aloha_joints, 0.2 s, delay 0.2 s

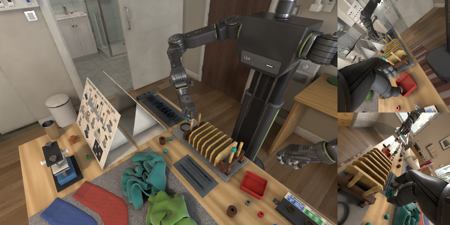R joints 66 45 -84 102 86 -46 -34, 470 -82 168, 14 1 -99, 14 99 2, 10, tips 11 27 105, 22 50 106, 5 50 105, -8 33 49, -18 33 44. L joints 97 85 -119 107 122 -52 -74, 369 340 187, 1 1 -100, -22 98 1, 29, tips 13 -19 104, 20 -60 105, 5 -60 105, -8 -34 55, -18 -33 50. Torso joints 816. Base. Camera 917 368 734, -46 -61 -65, -79 61 -2
[1.693, 1.488, -2.085, 1.869, 2.124, -0.915, -1.289, 0.35, 0.013, -0.019, 0.104, 0.020, -0.060, 0.105, 0.005, -0.060, 0.105, -0.008, -0.034, 0.055, -0.018, -0.033, 0.050, 1.149, 0.786, -1.467, 1.772, 1.495, -0.800, -0.596, 0.13, 0.011, 0.027, 0.105, 0.022, 0.050, 0.106, 0.005, 0.050, 0.105, -0.008, 0.033, 0.049, -0.018, 0.033, 0.044, 0.816, 0.000, 0.000, 0.000]

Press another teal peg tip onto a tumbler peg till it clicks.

[1.693, 1.486, -2.085, 1.868, 2.124, -0.913, -1.289, 0.36, 0.013, -0.019, 0.104, 0.020, -0.060, 0.105, 0.005, -0.060, 0.105, -0.008, -0.034, 0.054, -0.018, -0.033, 0.049, 1.135, 0.837, -1.470, 1.894, 1.456, -0.795, -0.514, 0.00, 0.014, 0.042, 0.101, 0.019, 0.040, 0.103, 0.005, 0.045, 0.103, -0.008, 0.034, 0.048, -0.018, 0.034, 0.043, 0.816, 0.000, 0.000, 0.000]
